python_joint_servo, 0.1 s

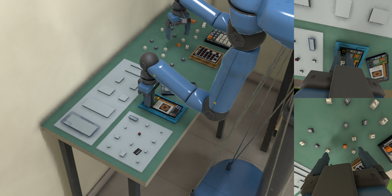R joints 2 26 78 0 -104 28, 589 -235 967, 0 0 -100, -50 -87 0, 94. L joints -3 2 104 0 -106 7, 448 196 926, 0 0 -100, 7 -100 0, 17. Torso joints 794. Base. Camera -253 1144 2128, 42 -57 -71, -80 -60 0
right.servo_j([0.038, 0.457, 1.359, 0.002, -1.819, 0.486])
right.gripper.move(0.094)
left.servo_j([-0.053, 0.043, 1.807, 0.000, -1.850, 0.123])
left.gripper.move(0.017)
torso.move(0.794)
base.move(0.000, 0.000, 0.000)

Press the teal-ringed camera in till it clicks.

left.servo_j([-0.057, 0.041, 1.816, 0.000, -1.857, 0.127])
